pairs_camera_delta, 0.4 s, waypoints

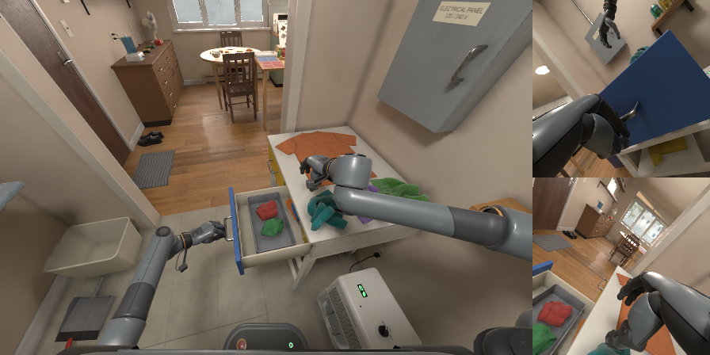R 147 6 613, -5 54 84, -20 -83 53, 56, tips 16 10 124, 27 83 125, 6 83 125, -16 84 121. L -194 252 778, 46 34 82, -67 74 8, 0, tips 15 -38 123, 24 -49 123, 6 -48 123, -13 -51 121. Base. Head 0 46. Camera 1416, 0 -70 -72

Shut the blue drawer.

R: position x=+1 y=+0 z=+0 rotation rx=+0.0 ry=-0.1 rz=+0.1 grip=+1 thumb thumb_x=+0 thumb_y=+0 thumb_z=+0 index index_x=+0 index_y=+1 index_z=+0 middle middle_x=+0 middle_y=+0 middle_z=+0 ring ring_x=+0 ring_y=+0 ring_z=+0 | L: position x=+166 y=-25 z=+25 rotation rx=-0.4 ry=+2.4 rz=+2.5 thumb thumb_x=+1 thumb_y=-3 thumb_z=-2 index index_x=+0 index_y=-2 index_z=+1 middle middle_x=+0 middle_y=-2 middle_z=+1 ring ring_x=+0 ring_y=-1 ring_z=+0 | base forward=+0 left=+0 turn_left=+0.0
